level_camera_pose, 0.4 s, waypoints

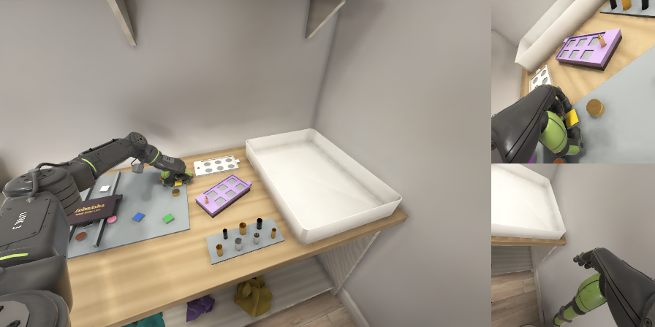R 418 303 126, 0 100 0, 39 0 92, 96, tips 15 -12 123, 21 106 124, 4 106 125, -13 107 122, -28 104 102. L -260 541 564, 0 100 0, -97 0 -26, 22, tips 16 -21 107, 17 -72 107, 6 -44 74, -10 -40 66, -21 -39 60. Base. Camera 545, 0 61 79, 100 0 0
R604576281500600500539500592096t500500500i500500500m500500500r500500500l500500500 L435635391500600500403500474022t500500500i500500500m500500500r500500500l500500500 B500500500

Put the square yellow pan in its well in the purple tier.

L435636391499600500403499474014t501495500i501506500
